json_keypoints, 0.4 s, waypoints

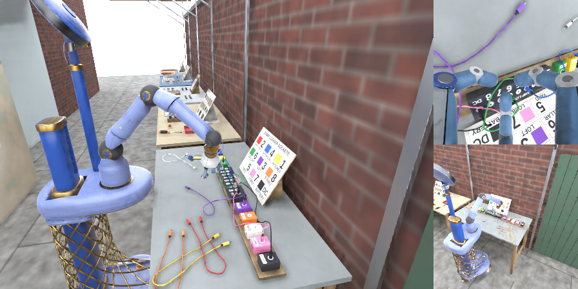R 511 -80 1004, -2 46 -89, 59 72 36, 25, tips 0 -21 133, 18 11 132, -18 10 133. Base. Camera 344 -1199 1618, 17 91 -38, 98 -19 -2
{"arm": {"points": [513.4, -135.5, 1110.2, 497.2, -96.9, 995.5, 523.9, -64.1, 1011.7], "thumb": [0.0, -20.5, 132.5], "index": [18.3, 10.5, 132.4], "middle": [-17.6, 10.2, 132.5]}, "base": [0.0, 0.0, 0.000]}

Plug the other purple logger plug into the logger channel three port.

{"arm": {"points": [477.0, -33.9, 991.7, 426.7, 2.8, 886.7, 447.2, 41.1, 900.1], "thumb": [0.0, -20.4, 132.4], "index": [17.7, 10.3, 132.9], "middle": [-18.1, 10.4, 133.1]}, "base": [-0.1, 0.0, 0.000]}
